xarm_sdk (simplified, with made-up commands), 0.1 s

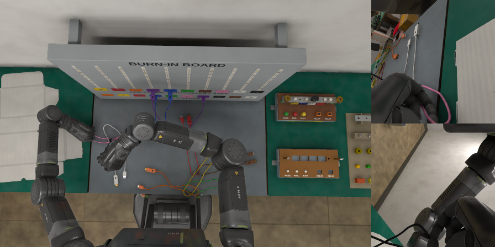R 308 214 310, 4 78 -62, -99 13 10, 0, tips 18 40 106, 19 51 108, 6 45 62, -10 43 56, -22 42 51. L 427 365 3, 22 -27 -94, 77 64 0, 0, tips 16 -42 107, 19 -51 108, 7 -45 63, -10 -43 56, -22 -42 51. Base. Camera 308 -67 1275, 13 -1 -99, 1 -100 1
right.set_servo_cartesian([307.8, 214.2, 309.8, 171.1, 51.0, -104.5])
right.set_gripper_position(0)
right.move_thumb(17.9, 39.5, 106.0)
right.move_index(19.4, 51.3, 107.8)
right.move_middle(6.4, 44.8, 62.4)
right.move_ring(-10.1, 42.9, 55.9)
right.move_little(-21.7, 41.5, 50.8)
left.set_servo_cartesian([427.0, 365.4, 3.2, -179.8, 20.1, 129.6])
left.set_gripper_position(0)
left.move_thumb(16.3, -41.7, 107.1)
left.move_index(19.1, -50.7, 108.3)
left.move_middle(6.6, -44.9, 62.6)
left.move_ring(-10.1, -43.2, 55.8)
left.move_little(-21.8, -41.8, 51.0)
base.move(0.0, 0.0, 0.0)

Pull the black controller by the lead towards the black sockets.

right.set_servo_cartesian([291.3, 196.2, 341.5, 168.8, 55.5, -106.3])
right.move_thumb(19.8, 55.0, 96.5)
right.move_index(22.3, 36.8, 97.3)
right.move_middle(6.3, 44.9, 62.4)
right.move_ring(-10.2, 43.2, 55.7)
right.move_little(-21.2, 41.3, 51.2)
left.set_servo_cartesian([426.9, 365.5, 3.2, -179.8, 20.1, 129.6])
left.move_thumb(19.7, -55.3, 98.0)
left.move_index(22.7, -37.6, 98.9)
left.move_middle(6.6, -44.9, 62.5)
left.move_ring(-10.2, -43.5, 55.6)
left.move_little(-21.1, -40.9, 51.8)
